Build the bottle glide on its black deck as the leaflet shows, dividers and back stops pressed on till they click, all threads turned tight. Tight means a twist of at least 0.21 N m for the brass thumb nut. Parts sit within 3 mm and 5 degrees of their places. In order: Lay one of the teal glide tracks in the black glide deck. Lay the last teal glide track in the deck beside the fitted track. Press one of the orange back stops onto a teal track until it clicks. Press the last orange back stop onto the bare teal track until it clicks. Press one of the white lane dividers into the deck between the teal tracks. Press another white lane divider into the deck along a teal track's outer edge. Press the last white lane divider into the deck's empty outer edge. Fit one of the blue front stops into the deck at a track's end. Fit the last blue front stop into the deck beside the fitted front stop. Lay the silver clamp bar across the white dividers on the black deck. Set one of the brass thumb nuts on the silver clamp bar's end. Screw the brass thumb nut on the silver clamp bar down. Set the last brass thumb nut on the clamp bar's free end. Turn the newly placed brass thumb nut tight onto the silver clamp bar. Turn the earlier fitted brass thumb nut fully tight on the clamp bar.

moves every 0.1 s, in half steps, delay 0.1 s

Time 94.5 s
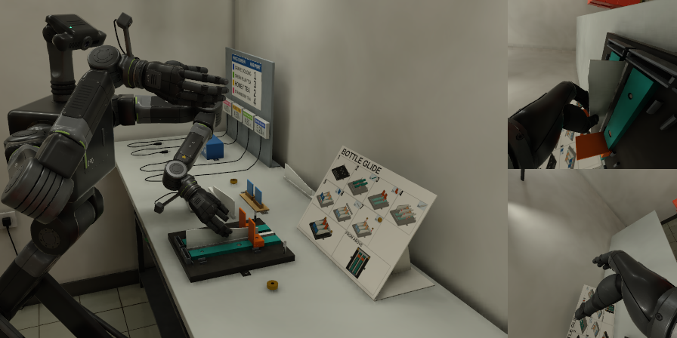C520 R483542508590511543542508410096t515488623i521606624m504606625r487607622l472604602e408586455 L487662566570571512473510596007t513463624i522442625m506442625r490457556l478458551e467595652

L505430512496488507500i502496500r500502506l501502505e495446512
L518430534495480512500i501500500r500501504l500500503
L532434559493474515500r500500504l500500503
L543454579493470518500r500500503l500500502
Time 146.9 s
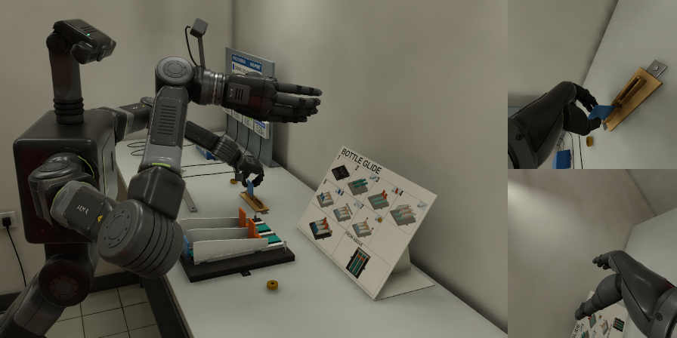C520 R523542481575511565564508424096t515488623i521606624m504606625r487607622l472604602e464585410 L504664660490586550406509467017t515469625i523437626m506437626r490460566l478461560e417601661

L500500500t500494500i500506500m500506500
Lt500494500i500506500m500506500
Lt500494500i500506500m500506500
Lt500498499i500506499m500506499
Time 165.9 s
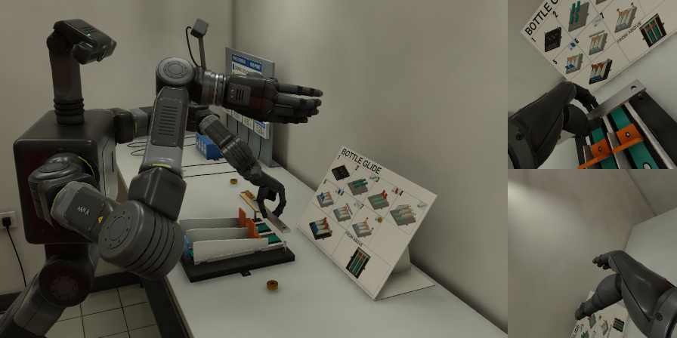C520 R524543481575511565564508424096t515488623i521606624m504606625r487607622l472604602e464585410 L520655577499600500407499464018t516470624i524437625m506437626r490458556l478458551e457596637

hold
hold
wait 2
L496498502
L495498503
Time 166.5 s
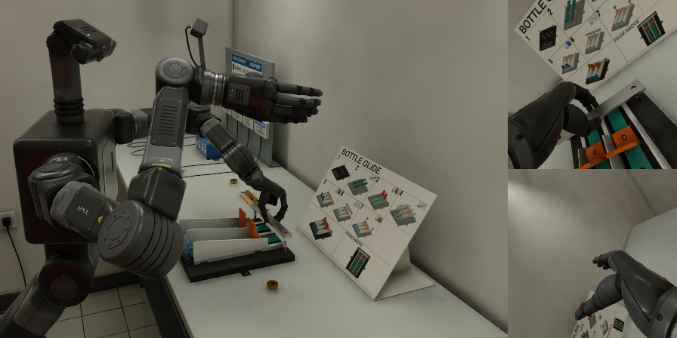C520 R524542481575511565564508424096t515488623i521606624m504606625r487607622l472604602e464585410 L520658576499600499407499464018t516470624i524437625m506437626r490458556l478458551e458597636

L495496503
hold
Lm499515492
hold
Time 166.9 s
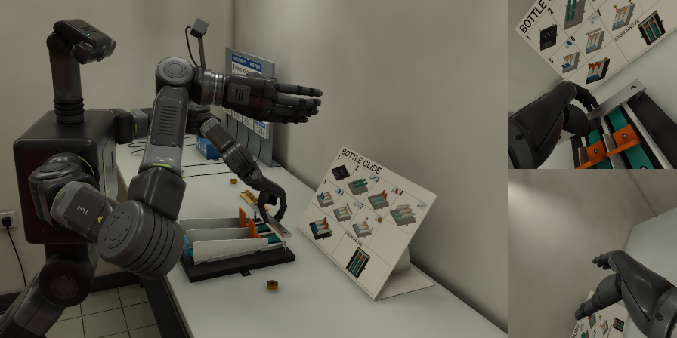C520 R523543481575511565564508424096t515488623i521606624m504606625r487607622l472604602e464585410 L520657577499600499407499464018t516470624i524437625m506437626r490458556l478458551e457597636

hold
L497504500504498501500e508496491
L497510497507498501500e512496486
hold
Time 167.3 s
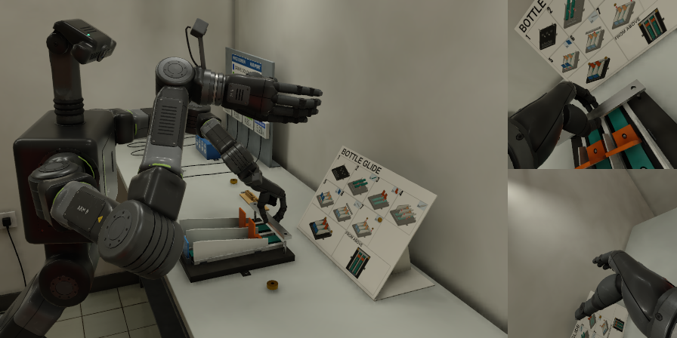C520 R524542481575511565564508424096t515488623i521606624m504606625r487607622l472604602e464585410 L520659577499600502407500463018t516470624i524437625m506437625r490458556l478458551e459597635

L497500500503500500500
L497498503
hold
hold
L499498502497500500500
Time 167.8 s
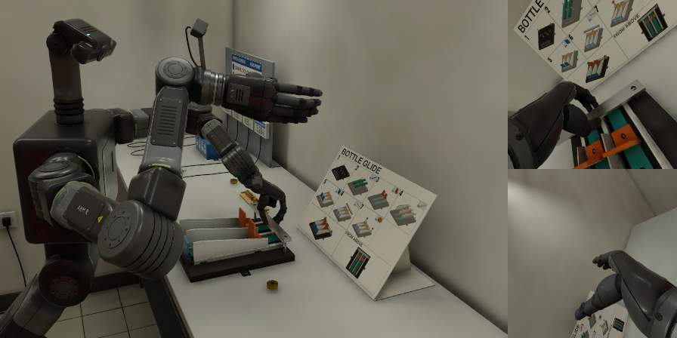C520 R523543481575511565564508424096t515488623i521606624m504606625r487607622l472604602e464585410 L520659576499600503407500463018t516470624i524437625m506437625r490458556l478458551e459597634

L497498503496502502500
L497496503497502500500
hold
hold
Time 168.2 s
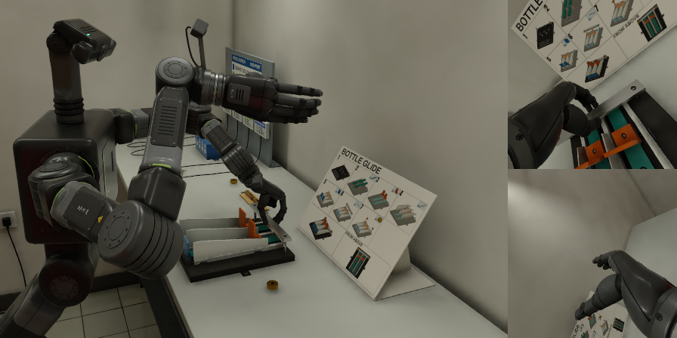C520 R524543481575511565564508424096t515488623i521606624m504606625r487607622l472604602e464585410 L520659577498600501407499463018t516470624i524437625m506437625r490458556l478458551e458597635

hold
L499500502
L498500499498502499500
L498504499
L497506500
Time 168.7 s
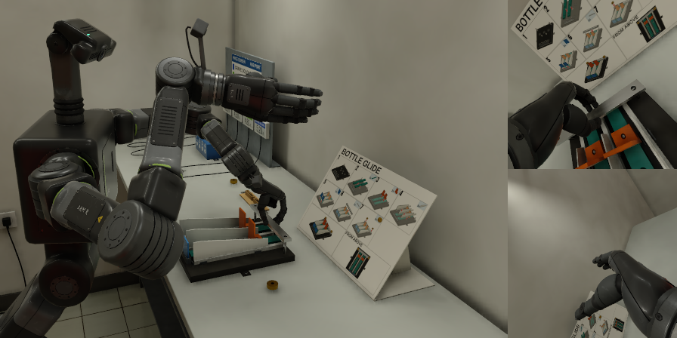C520 R524543481575511565564508424096t515488623i521606624m504606625r487607622l472604602e464585410 L520660576499600501407499464018t516470624i524437625m506437625r490458556l478458551e458597635

L496508502
L499506502
L499506502
L497506500
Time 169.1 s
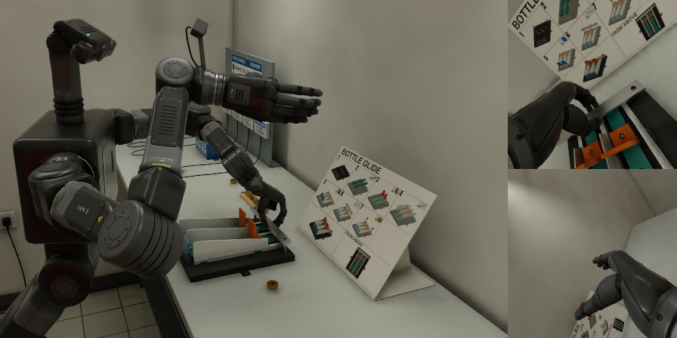C520 R524543481575511565564508424096t515488623i521606624m504606625r487607622l472604602e464585410 L520662577499600501407499464018t516470624i524437625m506437625r490458556l478458551e458598635

L497508500
L497508500
L497508500
L497506500
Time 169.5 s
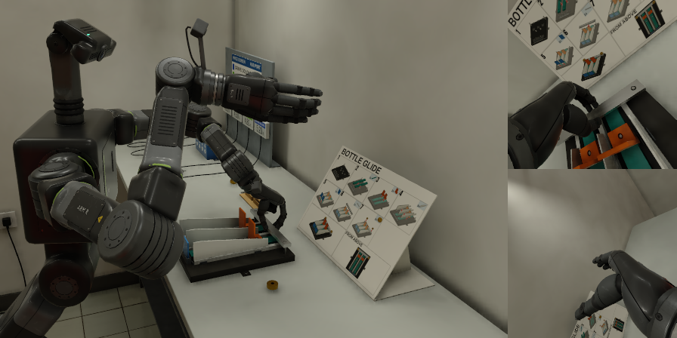C520 R524543481575511565564508424096t515488623i521606624m504606625r487607622l472604602e464585410 L520664576499600501407499464018t516470624i524437625m506437625r490458556l478458551e458600635

L499506502
L499508502
L497508500
L497508500
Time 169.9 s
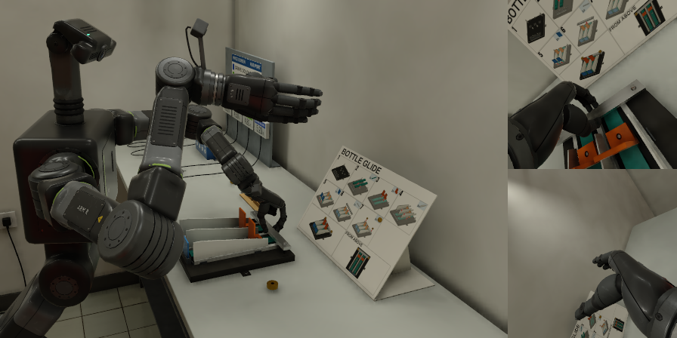C520 R524543481575511565564508424096t515488623i521606624m504606625r487607622l472604602e464585410 L520666576499600501407499464018t516470624i524437625m506437625r490458556l478458551e458601635

L497504500
hold
hold
L499498502t501478492i498511496m500511495
Lt500492498i499504499m500504499
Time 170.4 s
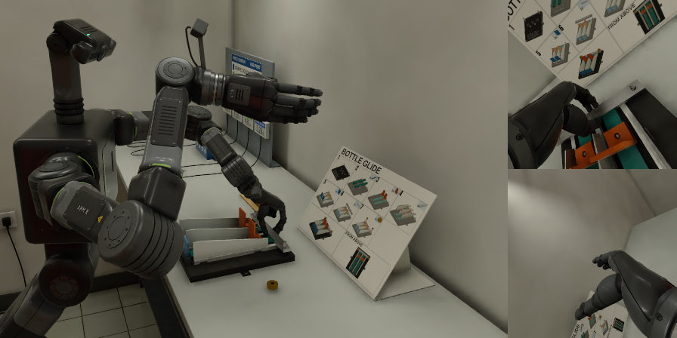C520 R524543481575511565564508424096t515488623i521606624m504606625r487607622l472604602e464585410 L520667576499600501407499464018t516470624i524437625m506437625r490458556l478458551e458602635

Lt500501500i500499500m500499500
L497498500t500501500
Lt500501500i500498500m500498500
Lt500501500i500498500m500498500
Lt500505500i500494500m500494500r500501501l500501501
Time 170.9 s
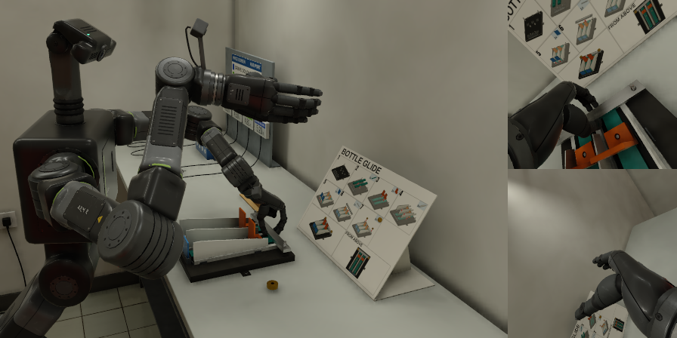C520 R524543481575511565564508424096t515488623i521606624m504606625r487607622l472604602e464585410 L520668576499600501407499464023t515473624i524435625m506435625r490458556l478458551e458602635

Lt500508500i500492500m500492500r500503503l500500503
Lt500506500r500502506l500501504
Li500497500l501503504
Ll501502505
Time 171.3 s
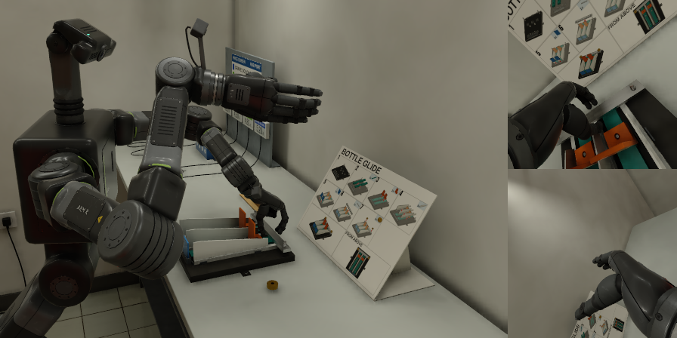C520 R524543481575511565564508424096t515488623i521606624m504606625r487607622l472604602e464585410 L520668576499600501407499464037t515479624i523428625m506428626r490460559l478459554e458602635

Lr500500502
Lm501500500r500500502
Lr500500502l500500502
Lr500500502
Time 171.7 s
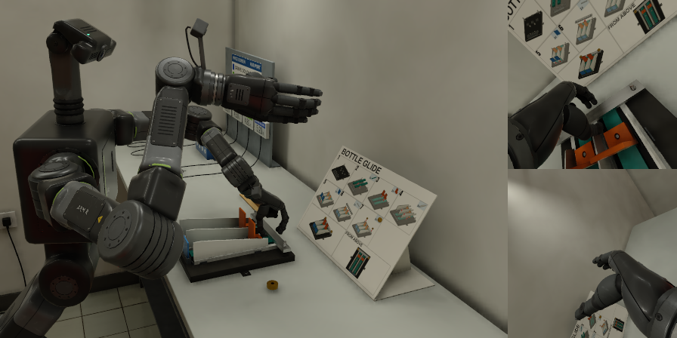C520 R524543481575511565564508424096t515488623i521606624m504606625r487607622l472604602e464585410 L520668576499600501407499464038t515480624i524427626m506427626r490460564l479461559e458602635

L499494502r500500502
L499490502
L497474500
L497460497500502500500t500502500i500497500m500497500e502476501
L497444485500510500500t500504500i500496500m500496500e504468498
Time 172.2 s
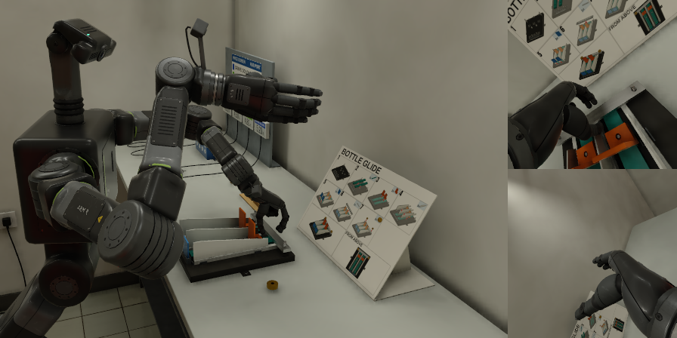C520 R524543481575511565564508424096t515488623i521606624m504606625r487607622l472604602e464585410 L520666576499600501407499464038t515480624i524427626m507427626r490460566l478461560e458601635

L498440469500518500500e507466495
L497442442500524500500t500502500
L495450420500528500500
L495462404498532499500
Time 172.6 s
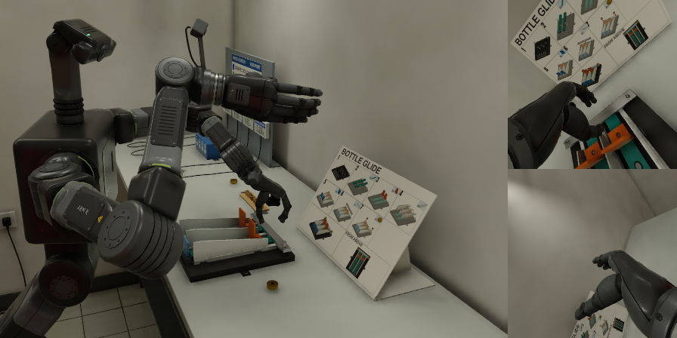C520 R523543481575511565564508424096t515488623i521606624m504606625r487607622l472604602e464586410 L520654570499600501403499475046t515484624i524423626m507423626r490460566l478461560e460594633

L496474400498534499500e534488448
L496488397498536499500e534492445
L496496394498538499500e534498439
L495510395500536500500e531510439
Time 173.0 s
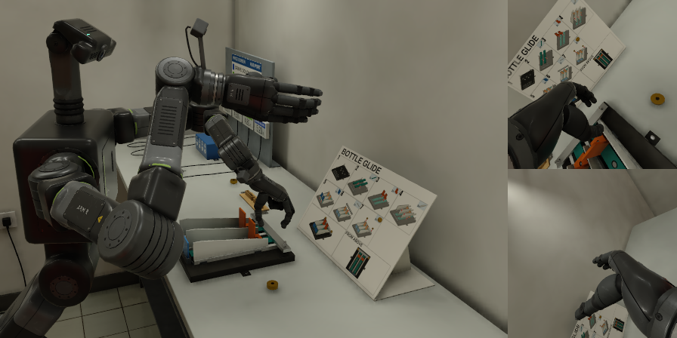C520 R524542481575511565564508424096t515488623i521606624m504606625r487607622l472604602e464585410 L520649549500600501400500499046t515484624i524423626m507423626r490460566l478461560e467592623

L496518397498536499500e529514435
L496534407498534499500
L497542421498530499500
L496550444498524499500
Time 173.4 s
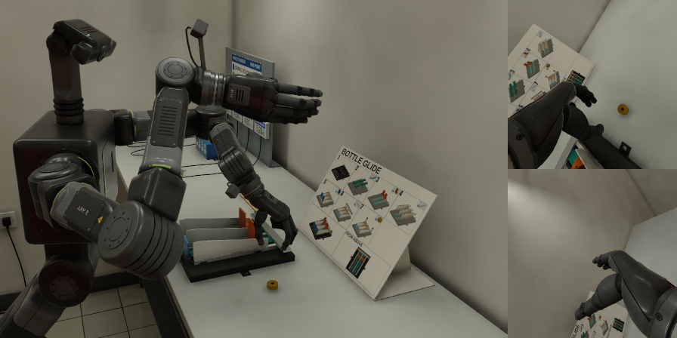C520 R524543481575511565564508424096t515488623i521606624m504606625r487607622l472604602e464586410 L519653527500600501403500525046t515484624i524423626m507423626r490460566l478461560e473595610

L496556465498518499500
L497550485498510499500
L498538496
L499520502e500506497
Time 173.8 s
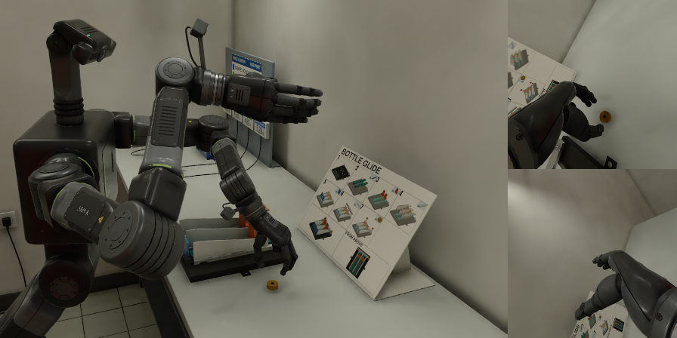C520 R524543481575511565564508424096t515488623i521606624m504606625r487607622l472604602e465585410 L519665518500600500408500538046t515484624i524423626m507423626r490460566l478461560e474603603

hold
hold
hold
hold
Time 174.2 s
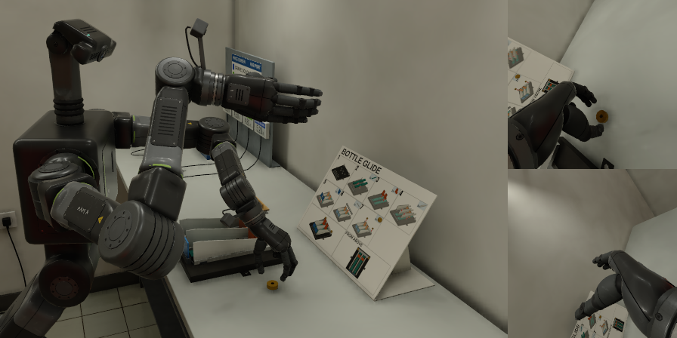C520 R523543481575511565564508424096t515488623i521606624m504606625r487607622l472604602e464585410 L519667518500600500407500538046t515484624i524423626m507423626r490460566l478461560e475603603

L499512502
L500528503
L499534502
L499526502t500497500i500503500m500503500
L499520502t500496500i500502500m500502500
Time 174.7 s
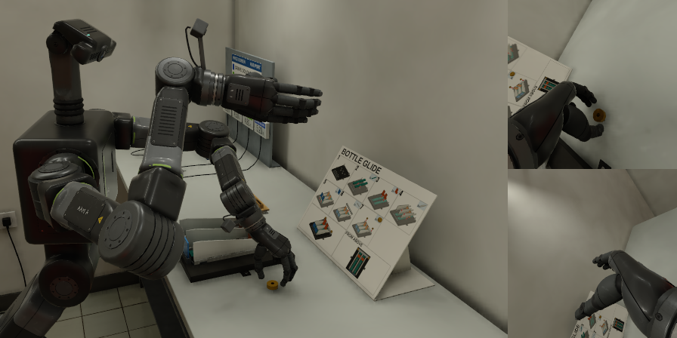C520 R524543481575511565564508424096t515488623i521606624m504606625r487607622l472604602e464585410 L519672518500600500407500538046t515484624i524423626m507423626r490460566l478461560e474606603

L497514503t500491499i500504499m499505499r500499498l501500498
L497508503t500498500i500501500m500502500r500499500l501500500
Lt500493499i500505500m500505499r500500499l500500499
Lt500503500i500500501m500499500r500500501l500500501
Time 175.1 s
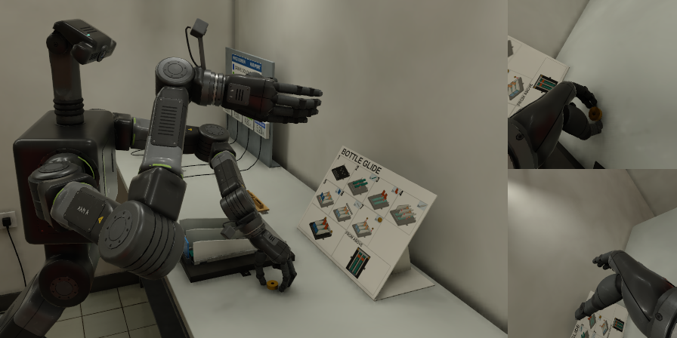C520 R523543481575511565564508424096t515488623i521606624m504606625r487607622l472604602e464585410 L519675518500600500407500538036t515477624i524426625m506427625r490459565l479461559e474608602

Lt500499500i500502500m500502500
Lt500498501i500505500m500504501r500500501
hold
Lt500496500i500506500m500505500
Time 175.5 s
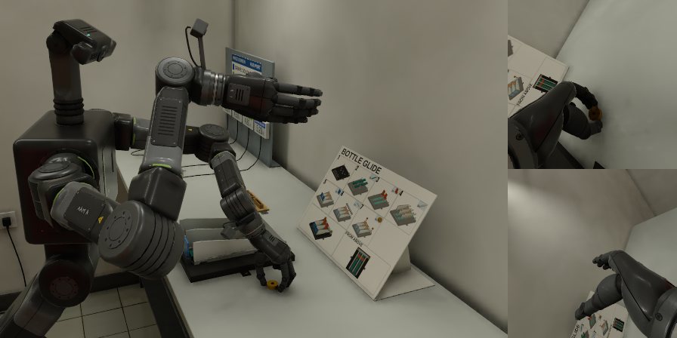C520 R523543481575511565564508424096t515488623i521606624m504606625r487607622l472604602e464585410 L519675518500600500407500538030t515476624i524431626m506431626r490460566l479461560e474608602

Lt500495500i500506500m500506500
Lt500495500i500506500m500506500
Lt500499500i500502500m500501500
Lt500492498i499503499m500503498r500500499l500500499
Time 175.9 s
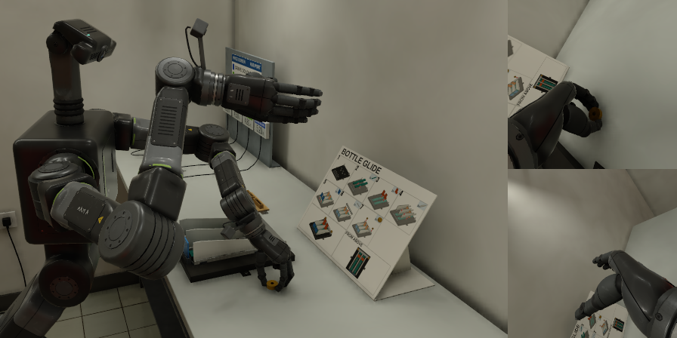C520 R523543481575511565564508424096t515488623i521606624m504606625r487607622l472604602e464585410 L519675518500600500407500538024t515474625i524436626m506435626r490460566l479461560e474608602

Lt501485496i499506498m500505497r500500497l500500497
Lt502481494i499508497m499508496l501500497
Lr500500497
Lt502482495i499510497m499510497r500500497l501499497
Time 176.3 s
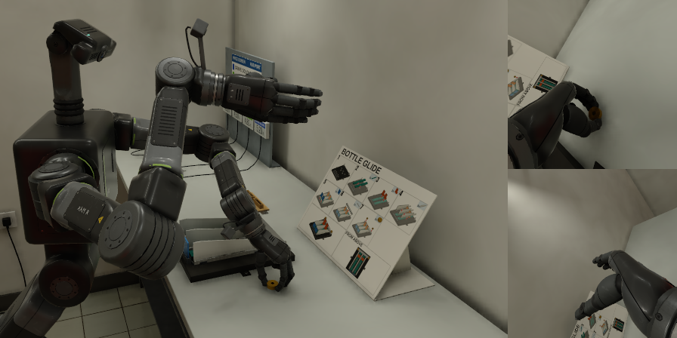C520 R524543481575511565564508424096t515488623i521606624m504606625r487607622l472604602e464585410 L519676518500600500407500538022t515472624i524436625m506435625r490460563l479461557e474608602

hold
Lr500500497
Lt501482495r500500497l500500498
hold
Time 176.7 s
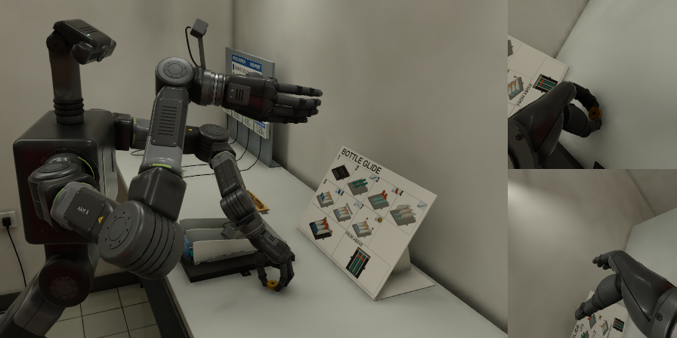C520 R523543481575511565564508424096t515488623i521606624m504606625r487607622l472604602e464585410 L519675518500600500407500538021t515472624i525436625m506436626r490460560l479460554e474608602

L499488502r500499498l500500498
L500472506
L503456515500490500500
L504446527499474502500r499499499l500499499e502468510
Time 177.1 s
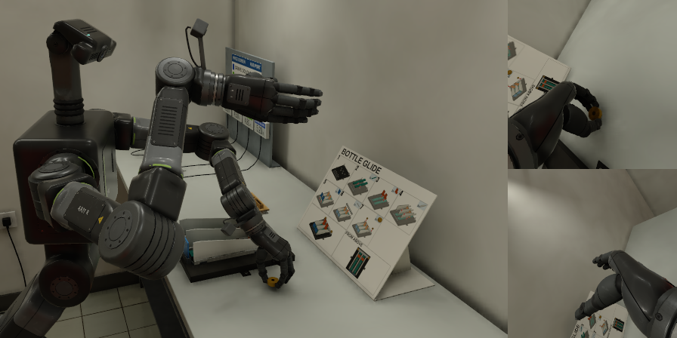C520 R524543481575511565564508424096t515488623i521606624m504606625r487607622l472604602e464585410 L520671520500600500407500536021t515472624i525436625m505436626r491459558l479460552e474606603

L507442538499460502500
L509442545500450500500
L511446552500444500500i498509497r500499499l500499499
L513448553500440500500
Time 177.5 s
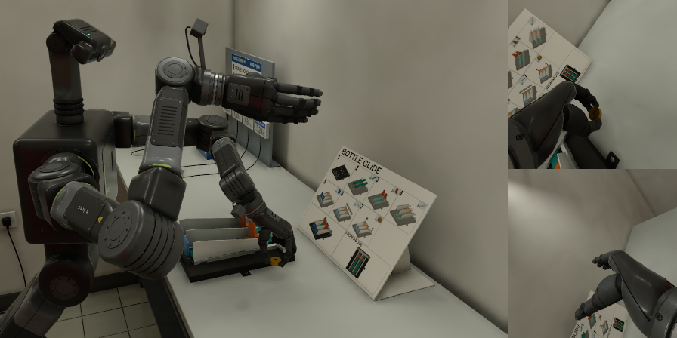C520 R523543481575511565564508424096t515488623i521606624m504606625r487607622l472604602e464585410 L521661527500600499400500508021t515472624i525436625m505436626r490458557l478459552e474601605

L513456559500440500500e502476501
L515462563500440500500e503478497
L517474567500442500500e500486503
L515490568500444500500e499500504
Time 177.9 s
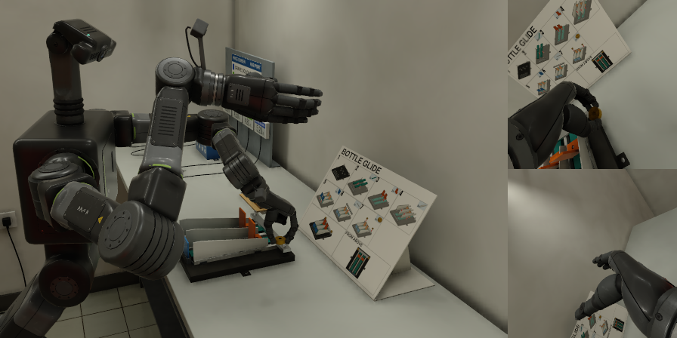C520 R524543481575511565564508424096t515488623i521606624m504606625r487607622l472604602e464585410 L525653539500600499406500466021t515472624i524437625m505436626r490458556l478458551e474597606

L515504565500448500500e498506506
L513514559500456500500
L509520547502468501500
L507526532502480501500
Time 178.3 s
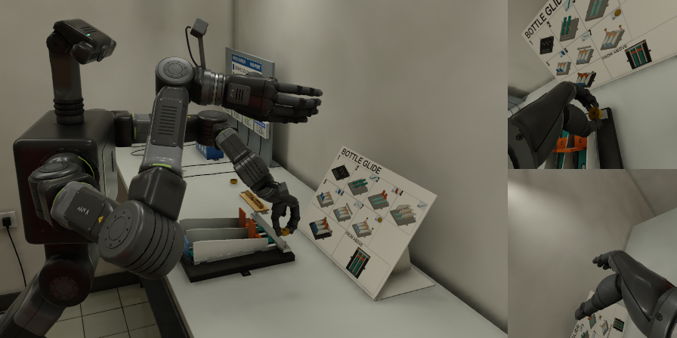C520 R524543481575511565564508424096t515488623i521606624m504606625r487607622l472604602e464585410 L528655552500600499425500434021t515472624i524437625m505436626r490458556l478458551e474599607

L503522515500492500500
hold
L497500503
hold
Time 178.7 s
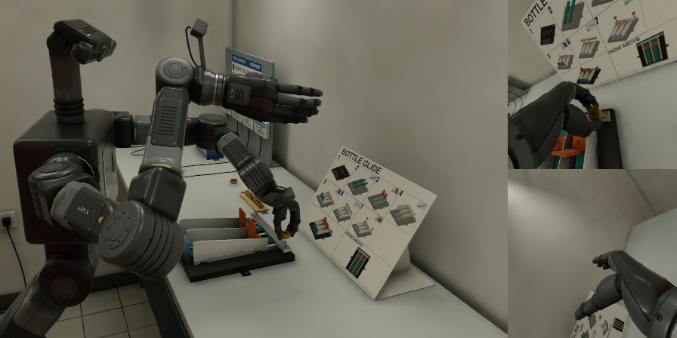C520 R524543481575511565564508424096t515488623i521606624m504606625r487607622l472604602e464585410 L529658554500600499427499431021t515472624i524437625m505436626r490458556l478458551e473601608

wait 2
L497500500
L498504499502500501500
L500506500
L499506502502500501500
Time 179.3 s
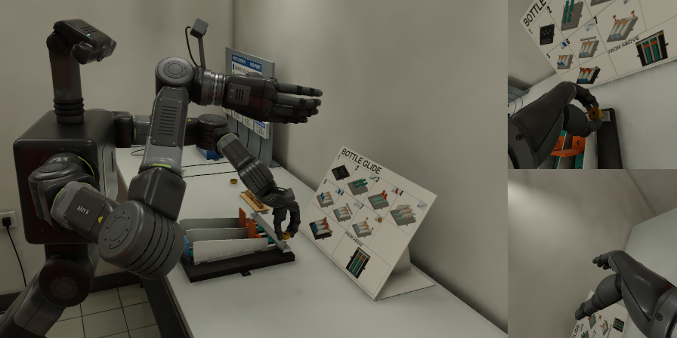C520 R523543481575511565564508424096t515488623i521606624m504606625r487607622l472604602e464585410 L529659554500600500427500432021t515472624i524437625m505436626r490458556l478458551e474601607

L499508502
L499508502
L499508502
L496508502
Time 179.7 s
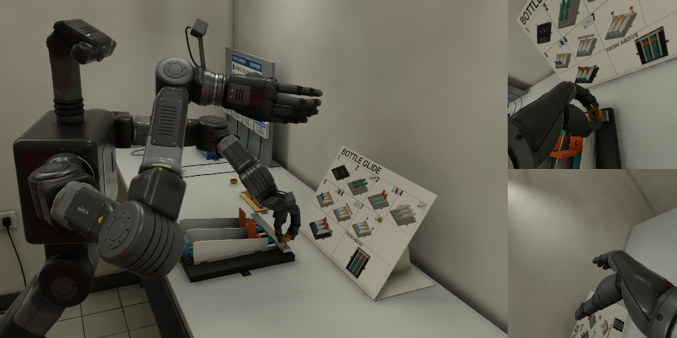C520 R524543481575511565564508424096t515488623i521606624m504606625r487607622l472604602e464585410 L529661554499600500427499431021t515472624i524437625m505436626r490458556l478458551e474602606

L496508502
L497508500
L499508502
L499508502
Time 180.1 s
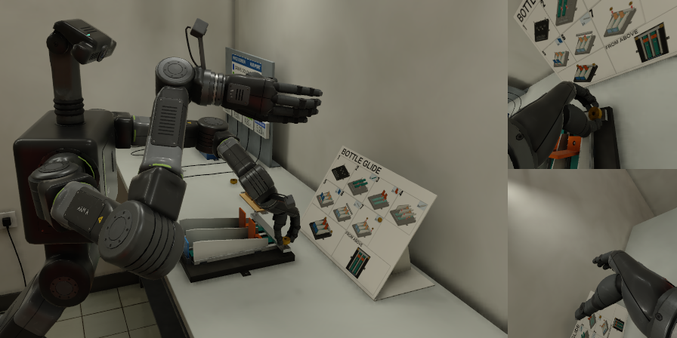C520 R524543481575511565564508424096t515488623i521606624m504606625r487607622l472604602e464585410 L529663554499600500427500431021t515472624i524437625m505436626r490458556l478458551e474603606

hold
hold
hold
L497498500500538500500e491486532
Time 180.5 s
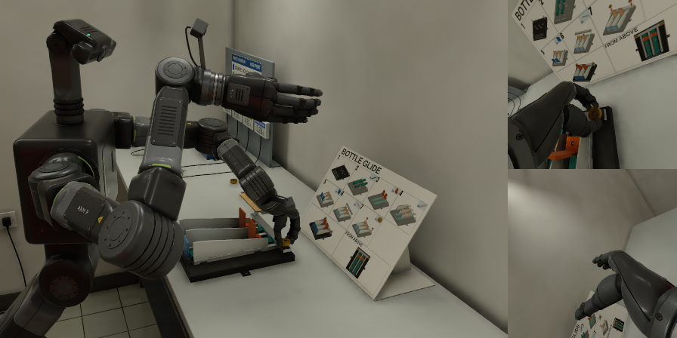C520 R523543481575511565564508424096t515488623i521606624m504606625r487607622l472604602e464585410 L529664554499600500427500431021t515472624i524437625m505436626r490458556l478458551e473604606

L497498500500578500500
L496498502499598502500
L496498502499598502500e467486572
L497498500498596499500
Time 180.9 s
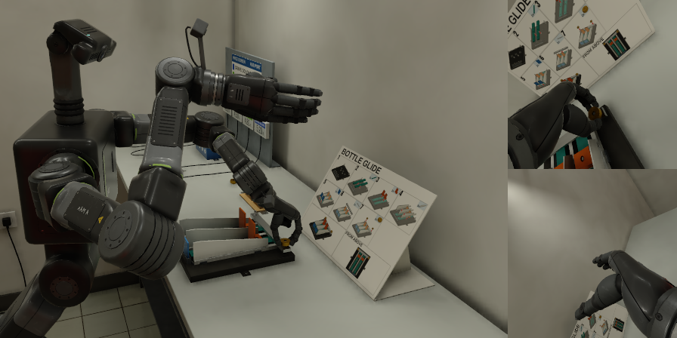C520 R523542481575511565564508424096t515488623i521606624m504606625r487607622l472604602e464585410 L529664554499600501401499486021t516472624i524437625m505436626r490458556l478458551e468601620

L496498502498594499500i498509498m501510496
L496498502500590500500e478486539
L496498502499584502500e486474525
L496498502499578502500
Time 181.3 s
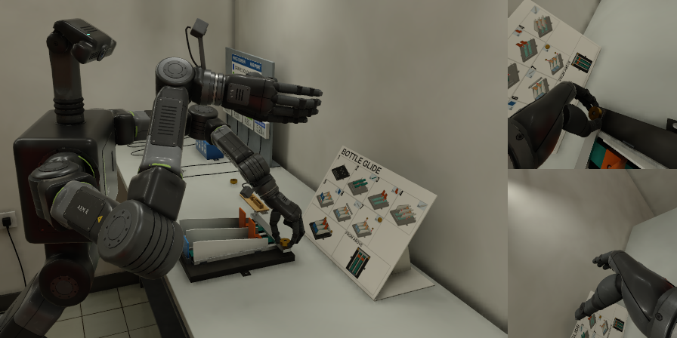C520 R524543481575511565564508424096t515488623i521606624m504606625r487607622l472604602e464585410 L529664554500600502409499542021t516472624i524436626m506435626r490458556l478458551e464599627

L496498502498572499500
L497498503500570500500
L497498503500572500500
L499498502500574500500e508554478
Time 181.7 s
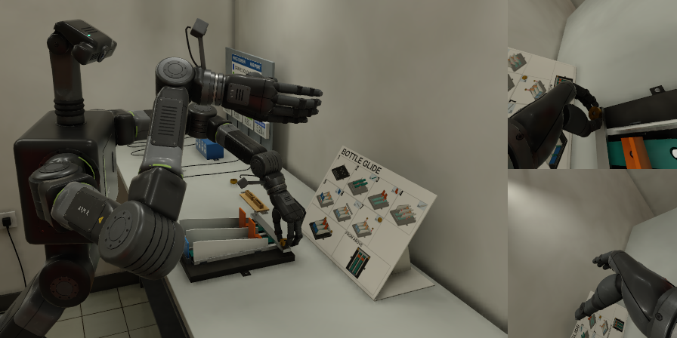C520 R523542481575511565564508424096t515488623i521606624m504606625r487607622l472604602e464586410 L529664554500600501442499581021t516472624i524436626m507435626r490458556l478458551e463598629

L496498502499568502500t499487497i499507498m500507497
L496498502499544502500t500496499i500502499m500502499
Lt500501500i500499500m500499500
Lt500501500i500498500m500499500
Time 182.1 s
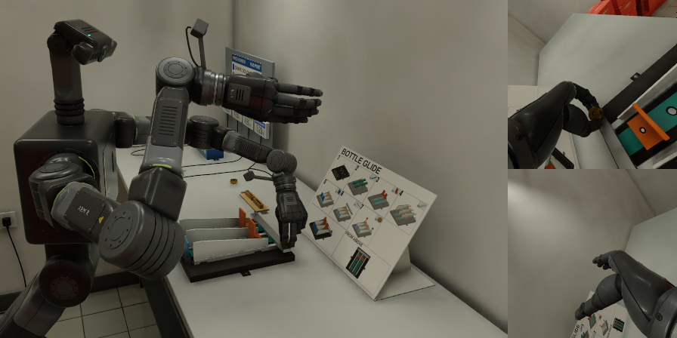C520 R524543481575511565564508424096t515488623i521606624m504606625r487607622l472604602e464586410 L529664554500600500477500597023t516473625i524436626m507435626r490458556l478458551e465606625

Lt500502500i500498500m500498500
Lt500502500i500497500m500498500
Lt500505500i500493500m500494500r500501502l500501501
Lt499510500i500489500m500489500r500501504l500502504
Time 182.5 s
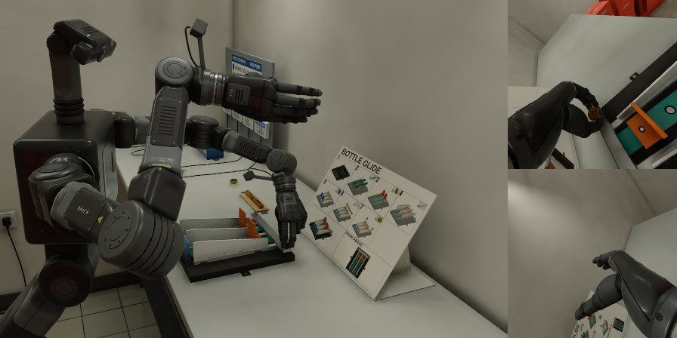C520 R523542481575511565564508424096t515488623i521606624m504606625r487607622l472604602e464586410 L529664554500600501477499597028t516475625i524433626m507432626r490458556l478458551e465606625

Lt499508500l501503504
L499498502m500495499r500501506l501501505
Lr500501505
Lr500501505l500500503
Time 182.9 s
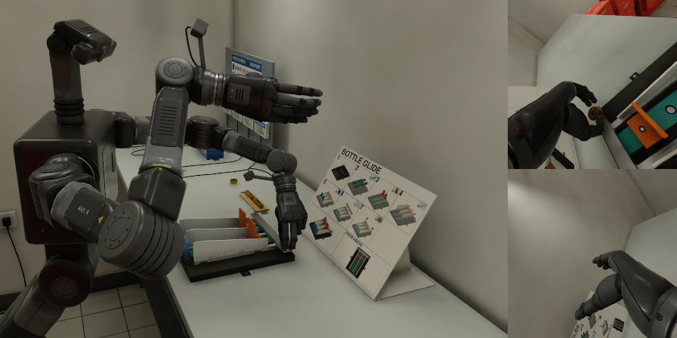C520 R524543481575511565564508424096t515488623i521606624m504606625r487607622l472604602e464586410 L529664554500600501477499597046t515483625i524423626m507422626r490459562l479461556e465606625

L501498498r500500502
L513500488498496499500r500500502l500500502
L525500477497492500500
L525500474499490502500
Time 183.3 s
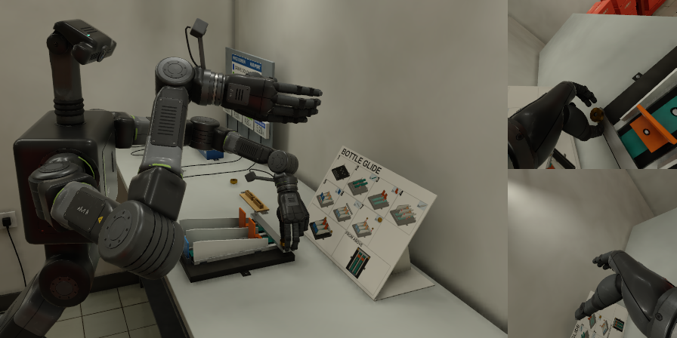C520 R523542481575511565564508424096t515488623i521606624m504606625r487607622l472604602e464586410 L531664553500600500475500597046t515484625i524422626m507423625r490460566l478461559e466607623

L515498476500490500500
L508498478500490497500
L503496479498490499500t501493499
L497496479500490500500t503491499
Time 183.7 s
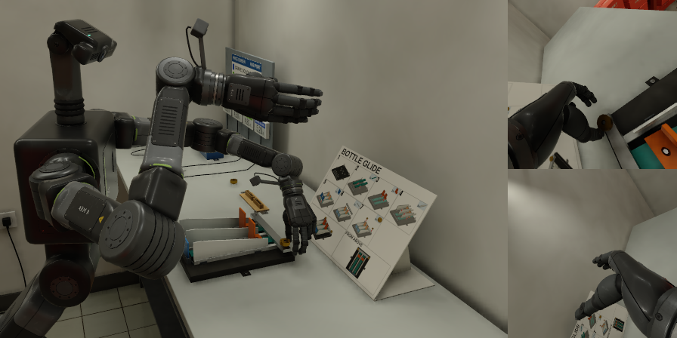C520 R524543481575511565564508424096t515488623i521606624m504606625r487607622l472604602e464586410 L535665549500600500468500595053t512490625i524422626m507423625r490460566l478461559e468607619

L490498478500490500500t505489499
L484496479500490500500t508489500
L479498485499488502500t510491500
L475498492499488502500t513493500
